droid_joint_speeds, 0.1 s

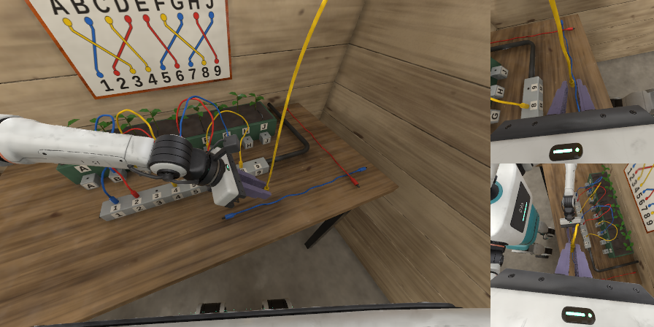R joints 134 43 -81 74 -42 111 -32, 382 -182 486, 2 49 -87, 100 -3 0, 11. L joints 96 35 -108 122 -108 32 21, 394 -64 81, 17 -69 -71, -97 -25 1, 23. Torso joints 318. Base. Camera 149 -4 466, 67 -3 -74, -5 -100 0

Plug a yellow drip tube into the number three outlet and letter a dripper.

[0.00, 0.00, 0.00, 0.00, 0.00, 0.00, 0.00, 1.00, 0.00, 0.00, 0.00, 0.00, 0.00, 0.00, 0.00, 1.00, 0.000, 0.000, 0.000, 0.00]
